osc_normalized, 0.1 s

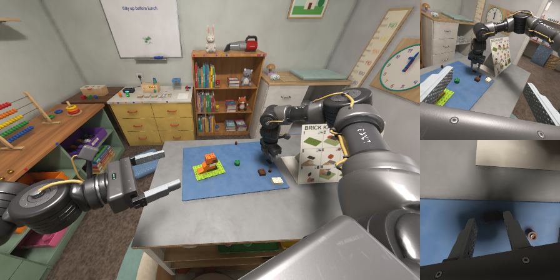R 504 -562 833, 0 -31 -95, -100 3 0, 41. L 379 -22 1133, 14 -98 -13, -99 -15 7, 110. Base. Camera 128 -34 1412, 71 -30 -64, -39 -92 0

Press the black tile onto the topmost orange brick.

[0.000, 0.000, 0.000, 0.000, 0.000, 0.000, 0.25, 0.000, 0.000, 0.000, 0.000, 0.000, 0.000, -1.00, 0.000, 0.000, 0.000]
